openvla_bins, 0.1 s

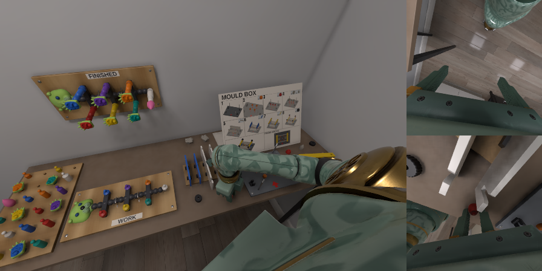R 106 229 573, 17 78 60, 52 -58 62, 22. L -463 452 181, 0 70 71, 47 63 -62, 110. Base. Head -36 44. Camera 580, 0 -72 -70

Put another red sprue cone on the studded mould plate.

134 118 127 128 133 133 37 128 128 128 128 128 128 255 128 128 128 128 128
